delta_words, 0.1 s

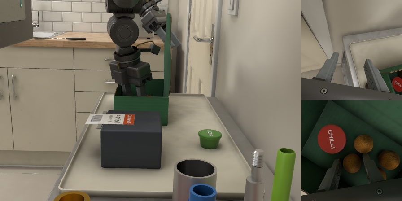R -32 267 912, 18 97 18, 72 0 -70, 44. L 78 127 1140, 61 74 -27, -40 0 -92, 52. Base. Camera 1147, 1 27 96, 100 -3 0

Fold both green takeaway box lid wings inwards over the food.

R left 4 up 34 near 7 tipaway 1 tipright 1 L right 0 B500500500
